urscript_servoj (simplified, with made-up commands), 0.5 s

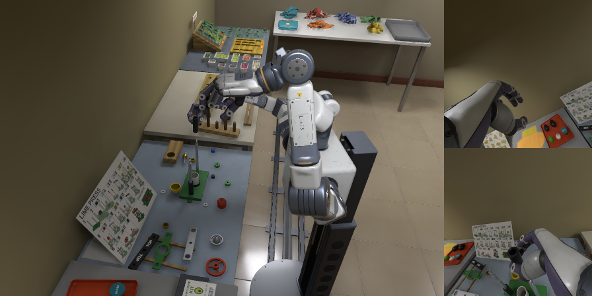R joints -34 69 52 105 109 -54 31, 479 -453 1123, 29 77 -58, 94 -33 3, 18, tips 16 30 124, 24 62 125, 7 64 125, -10 43 55, -22 42 51. L joints 145 34 -60 60 80 -106 19, 451 260 1627, 42 -7 -91, -89 16 -42, 30, tips 15 -24 124, 24 -69 125, 6 -69 125, -10 -40 66, -21 -39 60. Torso joints 712. Base. Camera 523 991 2088, -10 -78 -62, -99 11 2
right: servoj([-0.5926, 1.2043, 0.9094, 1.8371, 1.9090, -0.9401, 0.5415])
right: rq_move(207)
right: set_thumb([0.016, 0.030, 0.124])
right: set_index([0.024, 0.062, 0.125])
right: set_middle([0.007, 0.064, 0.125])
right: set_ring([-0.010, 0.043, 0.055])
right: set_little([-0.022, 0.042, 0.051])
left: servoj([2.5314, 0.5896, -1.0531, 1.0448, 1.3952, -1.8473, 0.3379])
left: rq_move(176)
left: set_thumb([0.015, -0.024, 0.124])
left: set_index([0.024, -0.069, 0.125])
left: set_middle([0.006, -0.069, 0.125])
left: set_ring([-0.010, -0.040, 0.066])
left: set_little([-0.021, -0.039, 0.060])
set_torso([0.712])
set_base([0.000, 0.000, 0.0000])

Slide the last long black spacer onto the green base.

right: servoj([-0.6067, 1.1633, 0.8348, 1.8420, 1.8658, -0.8964, 0.4926])
right: rq_move(247)
right: set_thumb([0.019, 0.056, 0.114])
right: set_index([0.021, 0.050, 0.121])
right: set_middle([0.006, 0.051, 0.119])
right: set_ring([-0.010, 0.043, 0.056])
right: set_little([-0.021, 0.042, 0.051])
left: servoj([2.5310, 0.5907, -1.0529, 1.0454, 1.3955, -1.8473, 0.3377])
left: set_thumb([0.015, -0.025, 0.124])
left: set_little([-0.021, -0.039, 0.059])
set_base([0.000, 0.000, -0.0001])
